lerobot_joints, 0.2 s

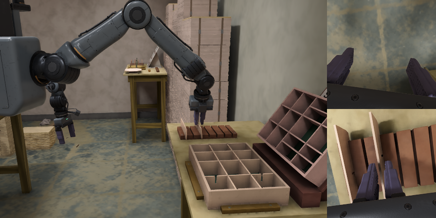R joints -14 131 -59 89 14 39 -80, 316 -720 916, 32 11 -94, 31 -95 0, 16. L joints 84 15 -108 103 -63 -10 -94, 390 -5 747, 1 -14 -99, -100 -1 -1, 94. Torso joints 325. Base. Camera -871 -855 1291, 94 23 -26, 24 -97 -1
{"right_j1.pos": -14.3, "right_j2.pos": 130.6, "right_j3.pos": -59.1, "right_j4.pos": 89.2, "right_j5.pos": 13.7, "right_j6.pos": 39.3, "right_j7.pos": -79.7, "right_grip.pos": 17, "left_j1.pos": 83.7, "left_j2.pos": 15.0, "left_j3.pos": -108.1, "left_j4.pos": 102.7, "left_j5.pos": -63.5, "left_j6.pos": -10.2, "left_j7.pos": -93.9, "left_grip.pos": 100, "t1.pos": 325.2, "forward.pos": 0.0, "left.pos": 0.0, "turn_left.pos": 0.0}

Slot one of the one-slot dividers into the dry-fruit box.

{"right_j1.pos": -15.6, "right_j2.pos": 129.1, "right_j3.pos": -58.3, "right_j4.pos": 88.6, "right_j5.pos": 13.5, "right_j6.pos": 38.3, "right_j7.pos": -80.2, "right_grip.pos": 17, "left_j1.pos": 83.7, "left_j2.pos": 15.0, "left_j3.pos": -108.2, "left_j4.pos": 102.7, "left_j5.pos": -63.5, "left_j6.pos": -10.2, "left_j7.pos": -93.9, "left_grip.pos": 100, "t1.pos": 325.2, "forward.pos": 0.1, "left.pos": 0.0, "turn_left.pos": 0.0}
